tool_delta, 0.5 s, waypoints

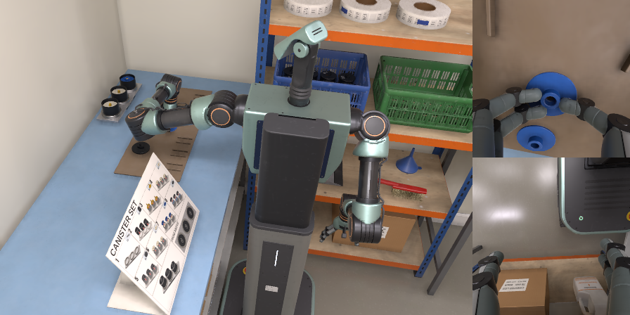R 491 1491 1182, 0 100 1, -99 0 17, 126, tips 0 -75 146, 12 74 147, -12 74 147. L -263 1209 1576, -12 99 4, 4 4 -100, 17, tips 0 18 129, 12 -19 130, -12 -12 131. Base. Camera 2070, 2 66 75, 100 -3 0

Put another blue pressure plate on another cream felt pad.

R500500500500500500500 L491494482500500501495t500499500i500503500m500503499 B500500500
